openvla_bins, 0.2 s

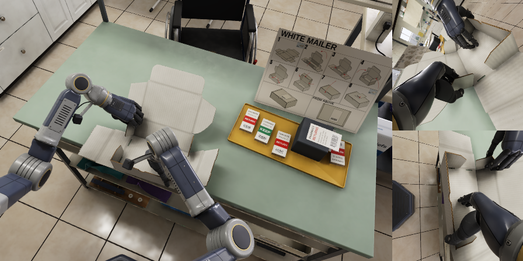R -122 145 926, 17 77 61, -50 -46 73, 96, tips 16 -8 122, 21 106 124, 4 107 125, -13 107 122, -28 103 103. L -236 -24 1007, 13 38 92, -94 -26 24, 12, tips 15 -32 124, 21 -59 125, 4 -59 125, -12 -61 121, -28 -61 109. Base. Camera 1753, 4 -54 -84

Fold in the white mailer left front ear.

128 128 128 128 128 128 255 128 128 128 128 128 128 128 128 128 128 128 128 128 128 128 128 128 128 128 128 128 13 128 126 128 128 131 128 128 130 128 128 130 128 128 131 128 128 128 128
